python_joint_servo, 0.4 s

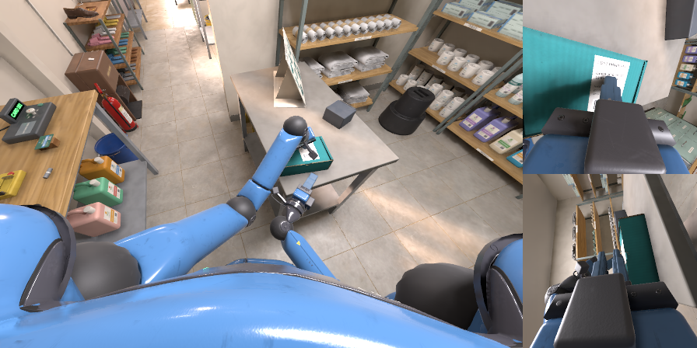R joints -43 -17 122 -86 -74 165, 449 -167 109, 85 -52 0, 0 0 -100, 14. L joints -33 37 83 3 -86 53, 630 -157 93, 44 -35 -83, 21 -86 47, 0. Torso joints 557. Base. Camera 99 4 669, 54 3 -84, 6 -100 0
right.servo_j([-0.743, -0.305, 2.134, -1.495, -1.299, 2.874])
right.gripper.move(0.014)
left.servo_j([-0.578, 0.644, 1.444, 0.052, -1.501, 0.919])
left.gripper.move(0.000)
torso.move(0.557)
base.move(0.000, 0.000, 0.000)

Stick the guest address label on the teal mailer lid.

right.servo_j([-0.744, -0.302, 2.130, -1.497, -1.302, 2.876])
left.servo_j([-0.622, 0.598, 1.552, 0.028, -1.562, 0.959])
